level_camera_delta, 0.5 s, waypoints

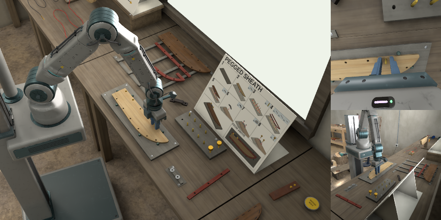R -55 1354 1111, 0 100 0, 55 0 -84, 22. Base. Camera 2190, -1 75 66, 100 1 0

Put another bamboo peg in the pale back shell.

R566469505500500499500 B500500500
